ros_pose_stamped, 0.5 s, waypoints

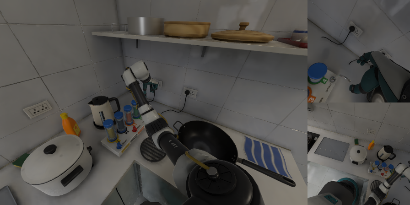R 538 -499 1090, 0 0 -100, 25 -97 0, 70, tips 14 5 124, 24 89 126, 7 90 125, -10 41 66, -22 39 59. Base. Head -45 34. Camera 73 -67 1466, 57 -59 -58, -71 -71 2
pose: {position: {x: 0.5375, y: -0.4987, z: 1.0896}, orientation: {x: 0.992, y: 0.128, z: 0.002, w: 0.001}}
gripper: {position: 0.0698}
thumb: {thumb_x: 0.0145, thumb_y: 0.0045, thumb_z: 0.1244}
index: {index_x: 0.0236, index_y: 0.0891, index_z: 0.1256}
middle: {middle_x: 0.0067, middle_y: 0.0895, middle_z: 0.1252}
ring: {ring_x: -0.0101, ring_y: 0.0407, ring_z: 0.0657}
little: {little_x: -0.0218, little_y: 0.0391, little_z: 0.0594}
base: {forward: 0.0000, left: 0.0000, turn_left: 0.000}
head: {pan: -0.787, tilt: 0.591}

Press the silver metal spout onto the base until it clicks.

pose: {position: {x: 0.5536, y: -0.5630, z: 1.0790}, orientation: {x: 0.992, y: 0.128, z: 0.002, w: 0.001}}
gripper: {position: 0.0697}
thumb: {thumb_x: 0.0146, thumb_y: 0.0046, thumb_z: 0.1237}
index: {index_x: 0.0235, index_y: 0.0895, index_z: 0.1249}
middle: {middle_x: 0.0066, middle_y: 0.0896, middle_z: 0.1251}
ring: {ring_x: -0.0101, ring_y: 0.0406, ring_z: 0.0656}
little: {little_x: -0.0214, little_y: 0.0386, little_z: 0.0589}
base: {forward: -0.0001, left: 0.0000, turn_left: 0.000}
head: {pan: -0.786, tilt: 0.592}
